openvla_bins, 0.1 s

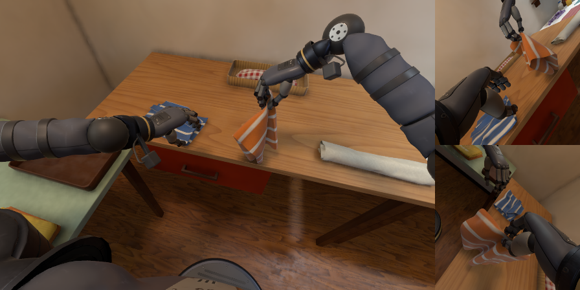R 149 -115 545, -1 62 79, -97 -20 15, 0, tips 18 44 122, 22 60 125, 4 59 125, -12 55 122, -27 56 109. L -83 -30 551, 29 32 90, -63 77 -7, 45, tips 15 -17 125, 21 -77 126, 4 -77 125, -13 -77 122, -27 -79 110. Base. Head 15 52. Camera 1408, 0 -62 -79

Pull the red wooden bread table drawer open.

128 128 128 128 128 128 0 128 128 128 128 128 128 128 128 128 128 128 128 128 128 128 128 128 128 128 128 128 120 128 128 128 128 128 128 128 128 128 128 128 128 128 128 128 128 128 128 128 128
